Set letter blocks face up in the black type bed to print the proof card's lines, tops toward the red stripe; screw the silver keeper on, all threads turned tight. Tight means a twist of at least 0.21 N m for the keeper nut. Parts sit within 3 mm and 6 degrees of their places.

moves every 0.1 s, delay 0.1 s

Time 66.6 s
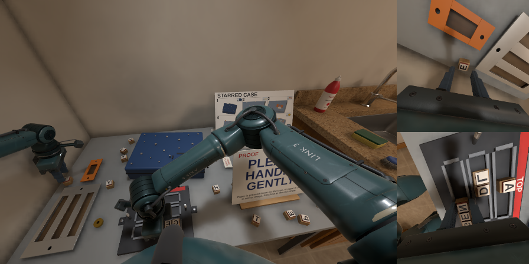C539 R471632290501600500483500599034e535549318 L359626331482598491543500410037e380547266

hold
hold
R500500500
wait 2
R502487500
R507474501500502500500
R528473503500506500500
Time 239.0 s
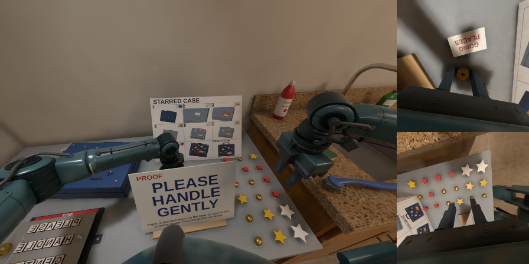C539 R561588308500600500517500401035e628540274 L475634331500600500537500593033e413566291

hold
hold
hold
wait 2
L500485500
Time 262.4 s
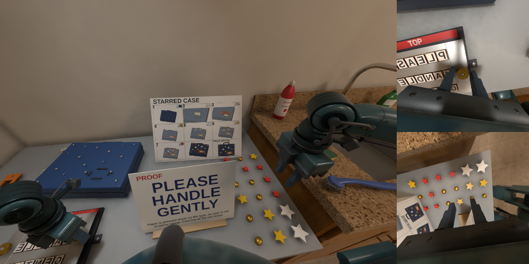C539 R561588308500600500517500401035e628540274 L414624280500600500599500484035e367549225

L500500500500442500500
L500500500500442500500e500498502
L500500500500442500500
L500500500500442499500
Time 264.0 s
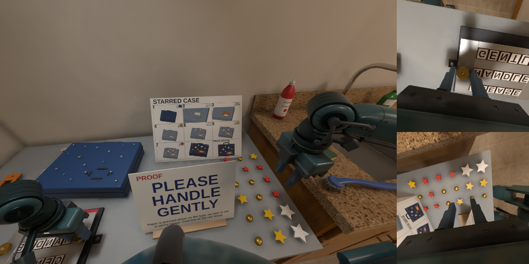C539 R561588308500600500517500401035e628540274 L414624280500600499404500471035e367549225

L500500500500442500500
L500500500499442500500
L500500500499442500500
L500500500500446500500
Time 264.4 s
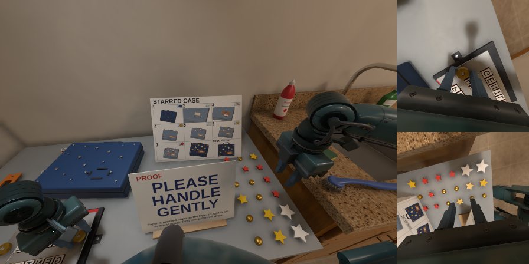C539 R561588308500600500517500401035e628540274 L414624280500600500451500413035e367550225

L500500500500466500500
hold
L500500500500498500500
hold
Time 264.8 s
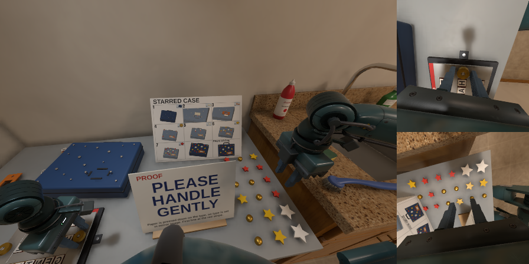C539 R561588308500600500517500401035e628540274 L414624280500600500501500400035e367550225

hold
L500500500500501500479
hold
hold
hold
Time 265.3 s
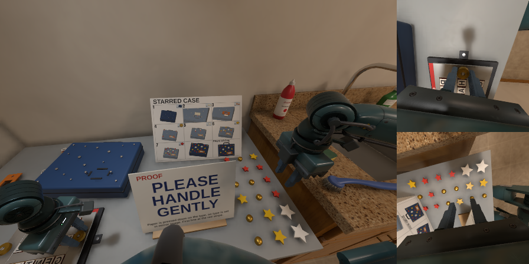C539 R561588308500600500517500401035e628540274 L414624280500600499501499400025e367550225

L500500501501503500500
L500500500501523500500
L500501500501544500500
L500501500501553500500e500497501
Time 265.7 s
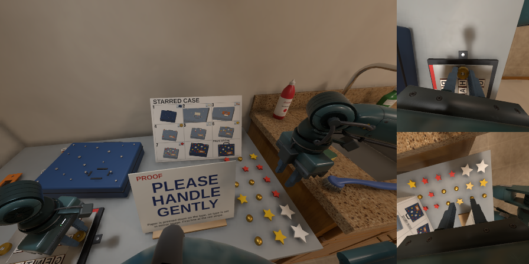C539 R561588308500600500517500401035e628540274 L414624280500600500486500401025e367550225

L500501500500554500500
L500500500500555500500
L500500500500555500500
L500500500500555500500
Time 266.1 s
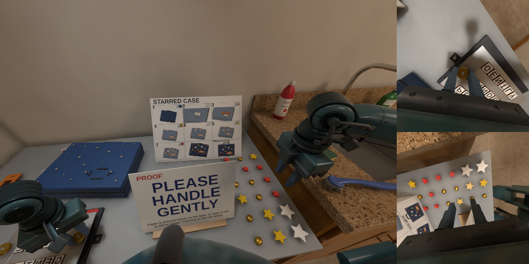C539 R561588308500600500517500401035e628540274 L414624280500600499419499442025e367550225

L500500500500555500500
L500500500501555500500
L500500500501555500500
L500501500500555500500
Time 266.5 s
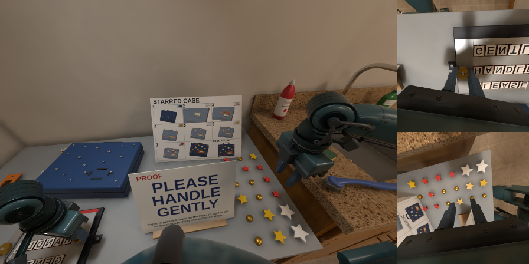C539 R561588308500600500517500401035e628540274 L414624280500600499402500520025e367550225

L500501500500555500500
L500501500500555500500
L500501500501555500500e500495502
L500501500501555500500
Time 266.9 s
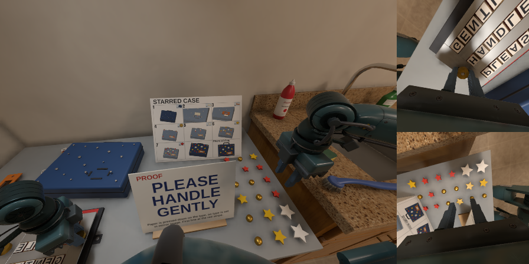C539 R561588308500600500517500401035e628540274 L414624280499600499458500591025e367549226

L500501500501555500500
L500501501501555500500
L500500501501555500500
L500500501501555500500
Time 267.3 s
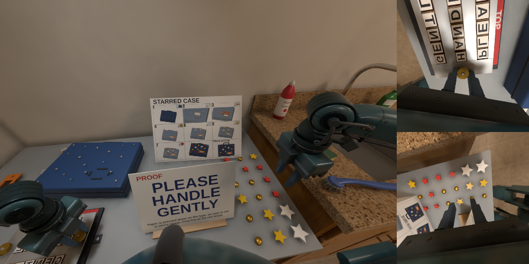C539 R561588308500600500517500401035e628540274 L414624280499600499529501596025e367549226

L500500501501555500500
L500500501501555500500
L500500501501555500500
L500500501501555499500
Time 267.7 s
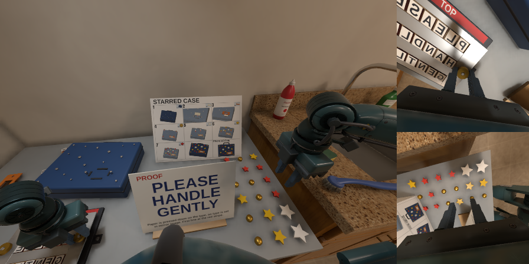C539 R561588308500600500517500401035e629540274 L414624280499600499594501534025e367549226

L500500501501554499500
L500500501501547499500
L500500501501537499500
L500500501501521499500
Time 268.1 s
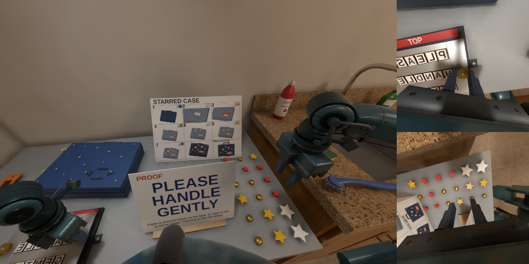C539 R561588308500600500517500401035e628540274 L414624280500600500595500468025e367549226

hold
L500500501500501500500
hold
hold
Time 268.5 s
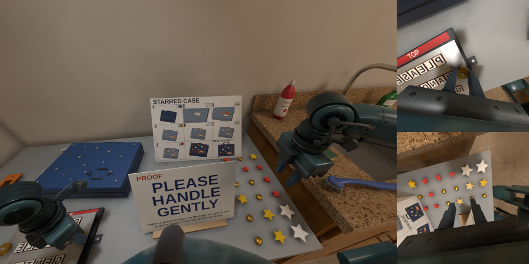C539 R561588308500600500517500401035e628540275 L414624280500600500587500451025e367549225

L500500501500499500510
hold
L500501500500500500500
hold
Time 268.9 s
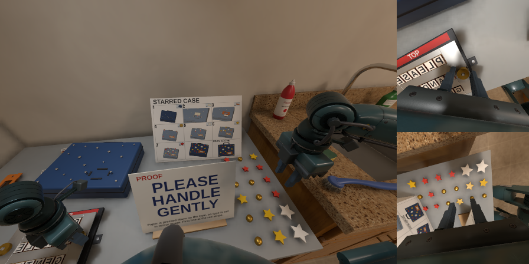C539 R561588308500600500517500401035e629540274 L414624281500600500587500451035e367549225

L500500499500496500500
L500500500500475500500
L500500500500454500500
L500500500500444500500
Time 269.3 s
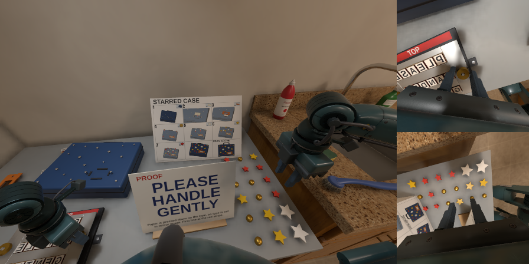C539 R561588308500600500517500401035e628540274 L414624280500600500597500474035e367549225

L500500500500442500500
L500500500500442499500
L500500500499442499500e500498502
L500500500499442500500
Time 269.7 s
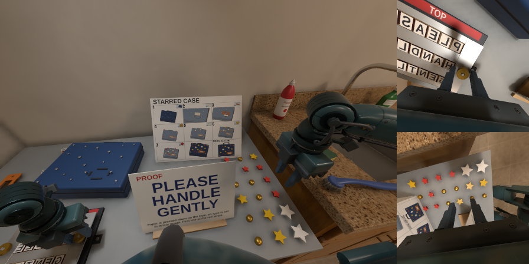C539 R561588308500600500517500401035e628540274 L414624280500600501588500547035e367549225

L500500500500443500500
L500500499500443500500
L500500500499442500500
L501500500499442500500
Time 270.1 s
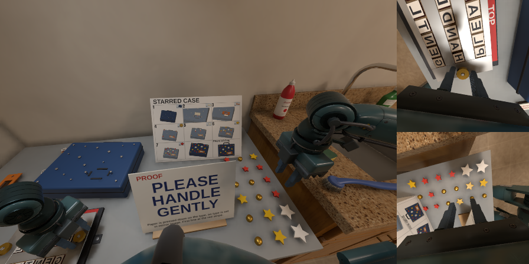C539 R561588308500600500517500401035e628540274 L414624280499600500521500598035e367549225

L500500500500442500500
L500500500500442500500
L500500500500442500500
L500500500500442500500
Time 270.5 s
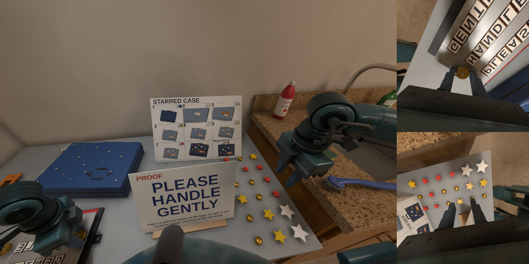C539 R561588308500600500517500401035e628540274 L414624280499600500438500579035e367550225

L500500500500442499500
L500500500500442499500e500498500
L500500500499442500500
L500500500499442500500
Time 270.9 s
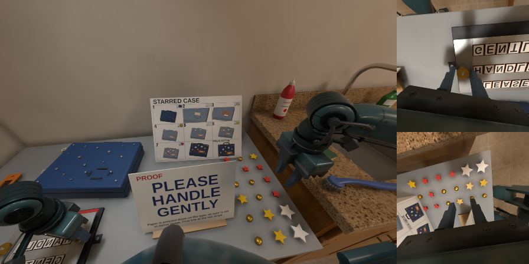C539 R561588308500600500517500401035e629540274 L414624280500600500400500503035e367550225

L500500500500442499500
L500500500500442500500
L500500500499442500500
L500500500500442500500
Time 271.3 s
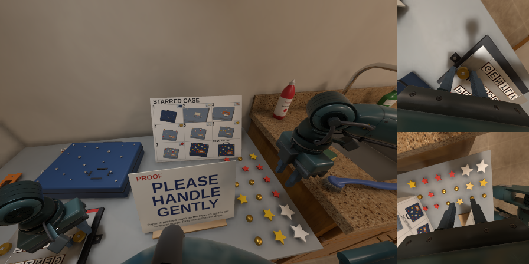C539 R561588308500600500517500401035e629540275 L414624280500600500433500425035e367550225

L500500500500446500500
L500500500500467499500
L500500500500488499500
hold
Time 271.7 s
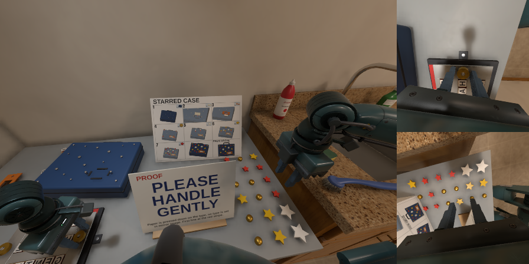C539 R561588308500600500517500401035e628540274 L414624280501600500501500400035e367550224

hold
L500500500500501500479
hold
hold
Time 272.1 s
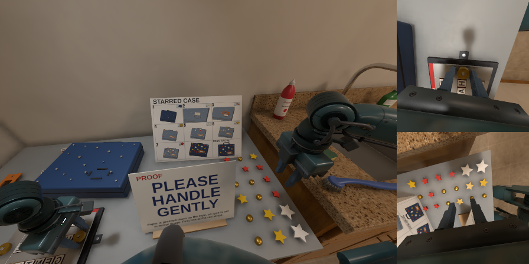C539 R561588308500600500517500401035e628540274 L414624280501600500501500400031e367550224

hold
L500500501500504501500
L500500500500522501500e499497502
L500500500501543500500
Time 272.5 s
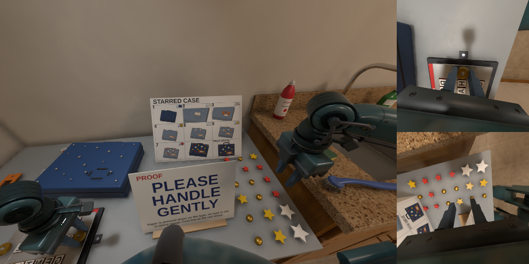C539 R561588308500600500517500401035e629540275 L414624280500600500494500400026e367550225

L500500500501553500500
L500500500501554500500
L500500501501554500500
L500500500500555500500
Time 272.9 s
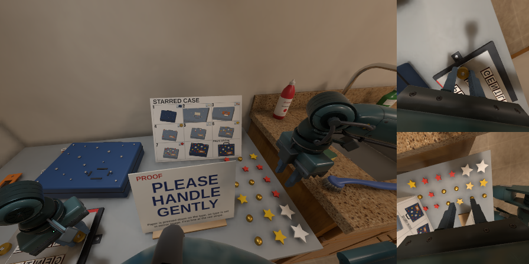C539 R561588308500600500517500401035e629540274 L414624280500600499433499426026e367550225

L500500500500555500500
L500500500500555500500
L500500500501554500500
L500500500501554500500
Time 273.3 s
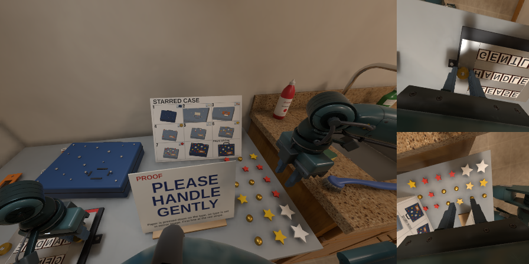C539 R561588308500600500517500401035e628540274 L414624280500600499400499499026e367550225

L500500500500555500500
L500500500500555500500
L500500500500554500500e500496503
L500500500500554500500
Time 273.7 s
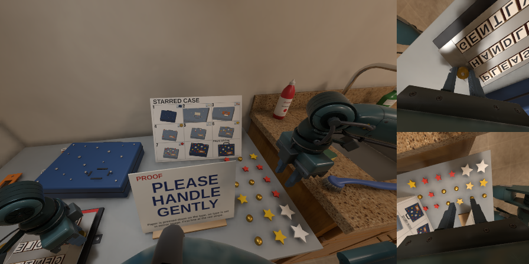C539 R561588308500600500517500401035e629540274 L414624280500600500431500572026e367550225

L500500501501555500500
L500500501501555500500
L500500501501555500500
L500500501501553500500
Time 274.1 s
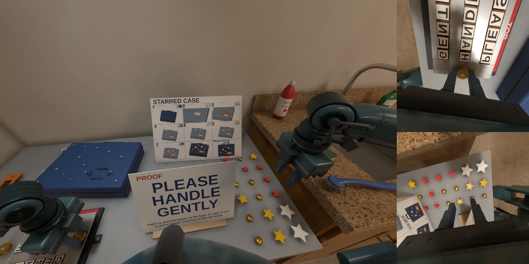C539 R561588308500600500517500401035e628540274 L414624280500600499506501600026e367549226

L500500501501546500500
L500500501501537500500
L500500501501522500500
hold
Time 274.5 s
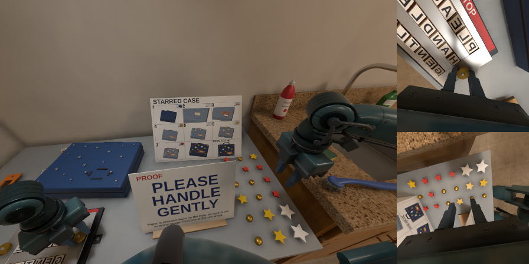C539 R561588308500600500517500401035e628540274 L414624280499600499568501573026e367549226

hold
hold
L500500501501521500500
L500500501501542500500
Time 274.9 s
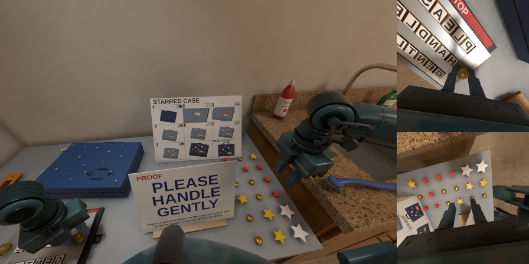C539 R561588308500600500517500401035e629540274 L414624280499600499573501568026e367549226

L500500501501549499500
L500500501501546499500
L500500501501529499500
hold
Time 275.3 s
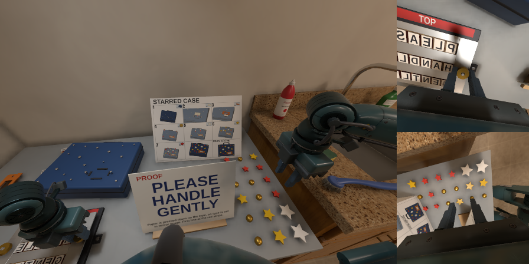C539 R561588308500600500517500401035e628540274 L414624280499600500600501510026e367549226

hold
hold
L500500501501517500500
L500500501501533500500
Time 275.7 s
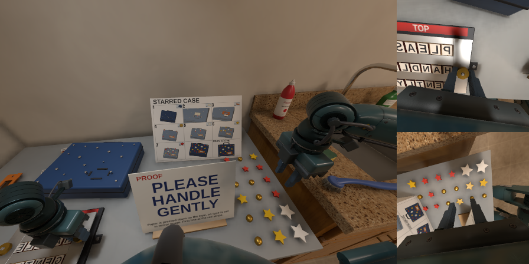C539 R561588308500600500517500401035e628540274 L414624280499600500600501501026e367549226

L500500501501538499500
L500500501500536500500
L500500501500523500500
hold
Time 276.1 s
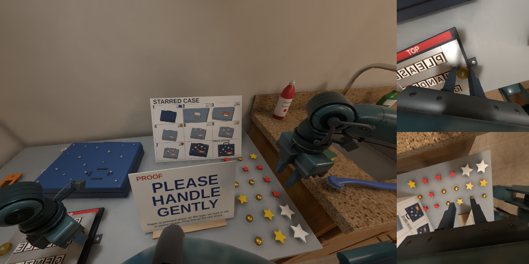C539 R561588308500600500517500401035e628540275 L414624280500600500588500452026e367549225

hold
hold
L500500501501501500511
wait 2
L500500501500501500500
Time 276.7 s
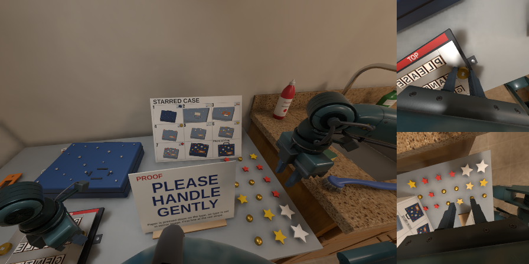C539 R561588308500600500517500401035e628540274 L414624280500600500584500446026e367549225

hold
hold
hold
hold
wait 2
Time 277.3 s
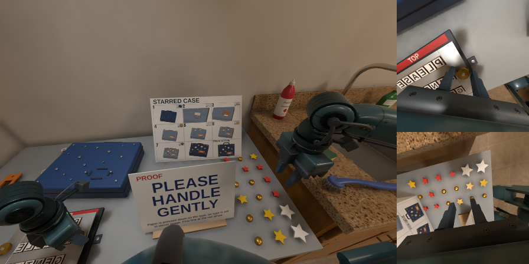C539 R561588308500600500517500401035e628540274 L414624281500600500584500445037e367549226

L498490499500495500500
L494481498500488500500
L486482497500474500500
L478489497500460500500
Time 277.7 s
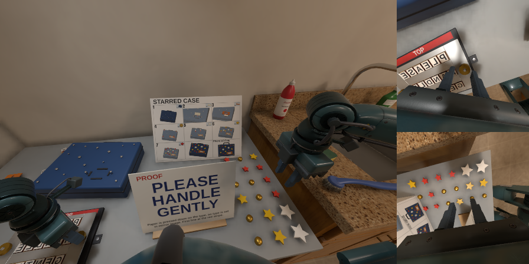C539 R561588308500600500517500401035e628540274 L412619280500600500590500457037e367547223

L475494496500453499500
L477497496500451499500
L479498497499451500500
L480499497499451500500
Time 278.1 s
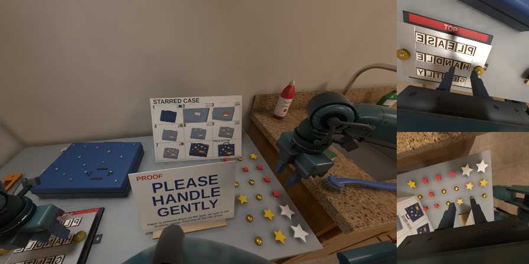C539 R561588308500600500517500401035e628540274 L402617278500600501597500526037e367542215

L480500497499451500500
L481500497500451500500
L482499497500451500500e501498490
L482499497500451500500e501499490
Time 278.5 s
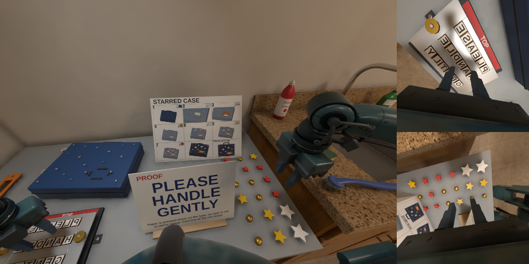C539 R561588308500600500517500401035e629539274 L393616277500600500553500585037e368539210

L482500497500451500500e501498491
L482500497499451500500e501497493
L481500497499451500500e501498494
L481500497500451500500
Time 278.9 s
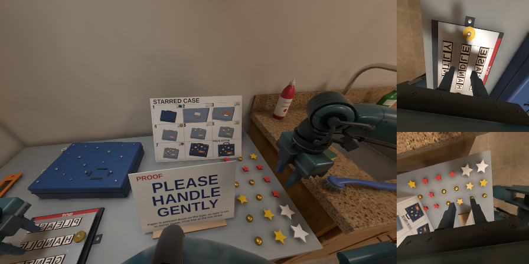C539 R561588308500600500517500401035e628540274 L384616275500600500473500596037e369539205

L480500497500451500500
L479500497500451500500
L478500497500452500500
L478500497500455499500
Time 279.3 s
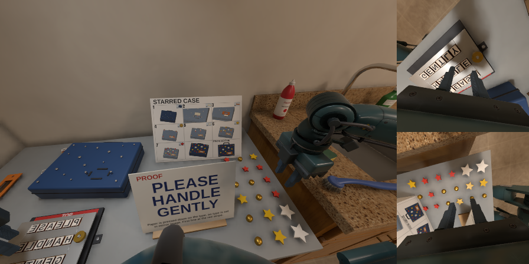C539 R561588308500600500517500401035e629540274 L377616274500600500420500560037e370537203

L479500497500462499500
L480501497500470500500
L486504498500481500500
L493506499500491500500
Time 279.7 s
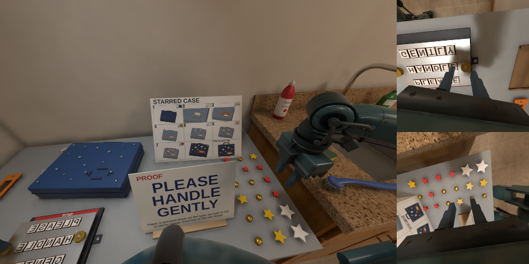C539 R561588308500600500517500401035e629540274 L367617272500600500400500510037e370536202

L498505500
hold
hold
L500500500500500500500
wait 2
L500503499500495500500
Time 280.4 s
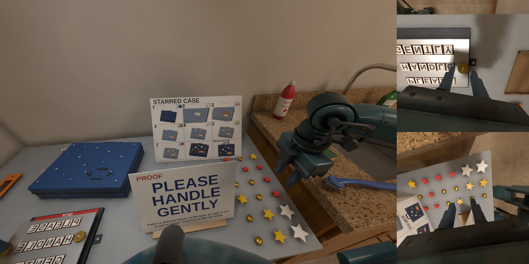C539 R561588308500600500517500401035e629540274 L367618272500600500400500507037e370536202

L499506499500492500500
L499509500500494500500
L500510500
L500509500
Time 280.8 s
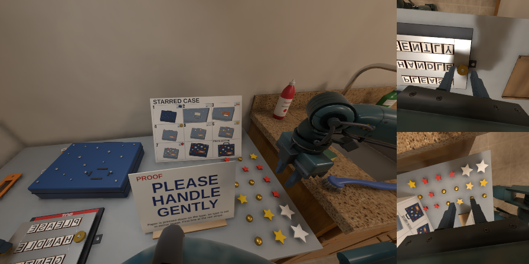C539 R561588308500600500517500401035e629540274 L366621272500600500400500499037e370537203

L500507500
L500504500
L500503500
hold
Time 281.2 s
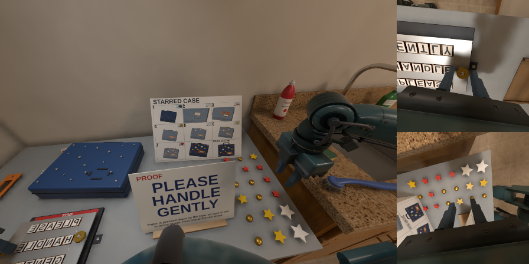C539 R561588308500600500517500401035e629540274 L366624272500600500400500499037e370537204

hold
hold
L500500500500500500476
hold
hold
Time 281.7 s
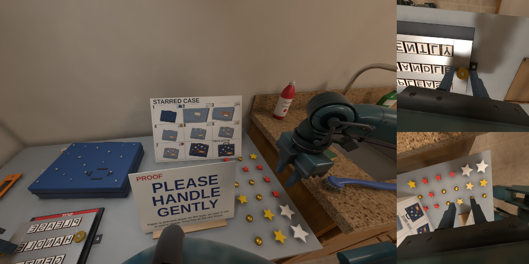C539 R561588308500600500517500401035e628540274 L366624272500600500400500499031e369537204

hold
hold
hold
L500500500500511500500
L500500500500531501500
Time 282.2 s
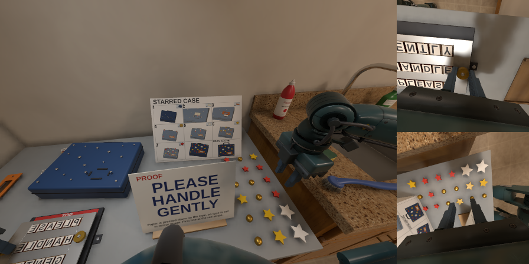C539 R561588308500600500517500401035e628540274 L366624272500600500400500499027e369537204

L500500500500546501500e499504499
L500500500500551500500
L500500501500547500500
L500500500500540500500
